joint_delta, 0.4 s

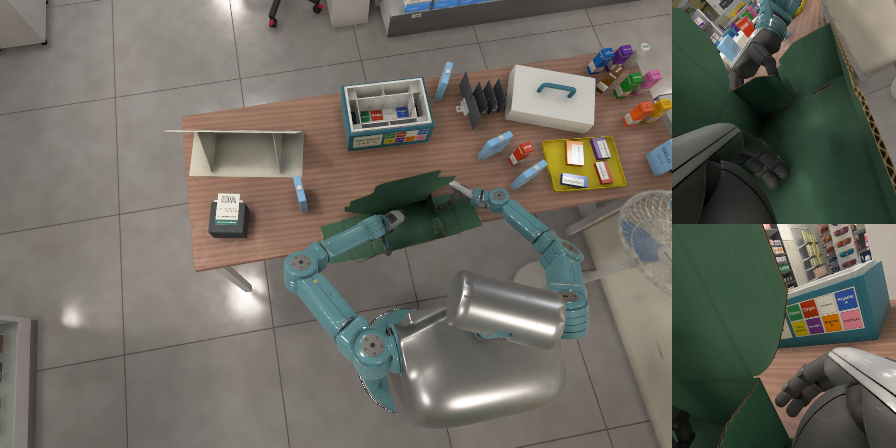R joints 41 35 -54 65 135 -35 -26, 539 -116 817, -16 88 -45, 98 20 5, 50, tips 14 14 124, 21 79 125, 4 80 125. L joints 75 33 -101 97 55 -34 20, 470 49 796, 0 -1 -100, -53 85 -1, 70, tips 16 0 124, 20 -86 125, 4 -85 124. Torso joints 302. Base. Camera 71 331 2278, 29 -6 -96, -19 -98 0

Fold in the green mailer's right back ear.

R503489491510487511512503t502498500i500500500 L485494492481494514493498t499495501i501498500m500497501 T499
